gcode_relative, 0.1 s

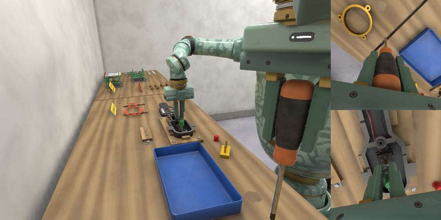R 437 -193 75, 0 1 -100, -100 -2 0, 11. L 445 337 263, -1 0 -100, 53 -85 0, 29. Base. Camera 620 504 375, -17 -92 -35, -98 20 -5

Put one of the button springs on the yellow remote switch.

T1 G91 G1 X-5.7 Y11.7 Z7.2 A0.0 B-0.1 C-1.5 S8.2
T2 G91 G1 X0.0 Y0.0 Z0.0 A0.0 B0.0 C0.0 S0.0
